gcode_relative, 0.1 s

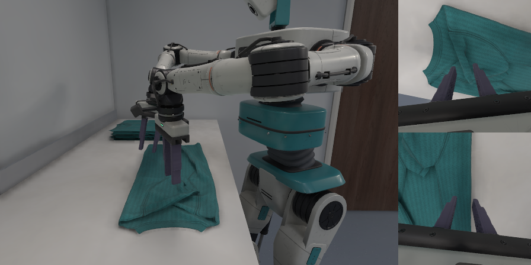R 439 -224 102, 19 -5 -98, 87 -45 19, 38. L 424 39 100, -3 -8 -100, 8 -99 8, 41. Base. Camera 608 671 399, -37 -89 -26, -92 38 1

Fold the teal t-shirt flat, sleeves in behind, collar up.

T1 G91 G1 X-3.9 Y18.1 Z-1.5 A0.8 B0.2 C-4.0 S38.4
T2 G91 G1 X11.7 Y3.9 Z-2.9 A0.4 B-0.8 C-1.8 S41.2
